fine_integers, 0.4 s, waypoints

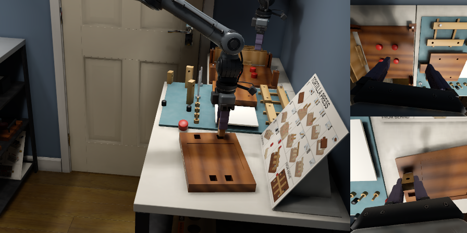R 570 -255 83, 0 0 -100, 66 -75 0, 29. L 399 329 201, 0 0 -100, 37 -93 0, 94. Base. Camera 1197 -1431 759, -51 73 -45, 80 60 5
57029,-25459,8328,29346,11143,29,2921,39937,32920,20143,30838,5998,-46,9400,0,0,0

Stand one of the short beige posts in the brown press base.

56927,-25478,7999,29339,11152,31,37,39941,32925,20144,30835,6000,-47,9400,2,-4,1
